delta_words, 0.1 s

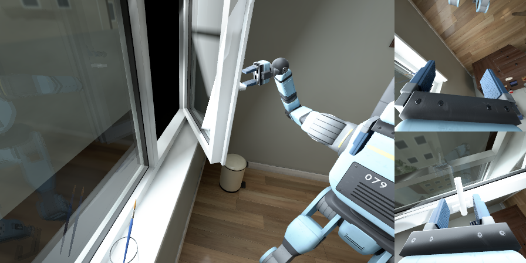R 237 252 841, -92 25 -30, 25 97 6, 50. L 351 209 240, 0 100 0, 54 0 -84, 94. Camera 702, 3 55 83, 100 -5 0

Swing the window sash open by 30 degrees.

R right 1 tipaway 0 L near 1
